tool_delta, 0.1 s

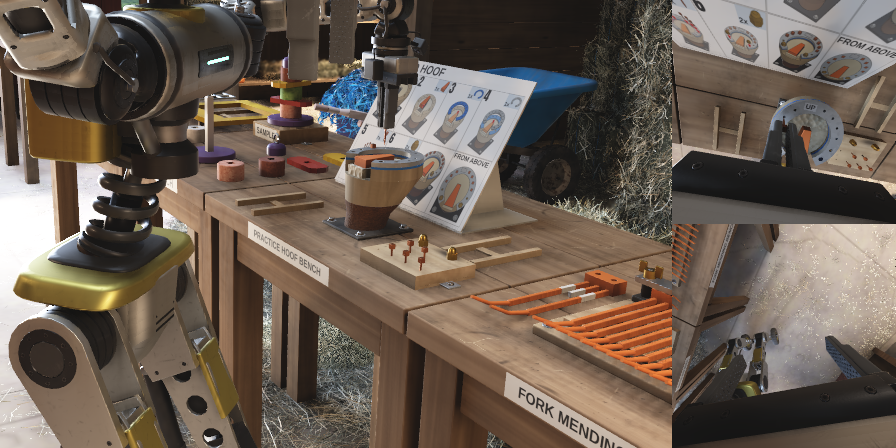R -7 69 674, 0 100 0, -24 0 -97, 110. L 102 270 1529, 0 100 0, 54 0 -84, 7. Base. Camera 452, 1 29 96, 100 -4 0

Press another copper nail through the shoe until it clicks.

R500500500 L500501504500500500493 B500500500
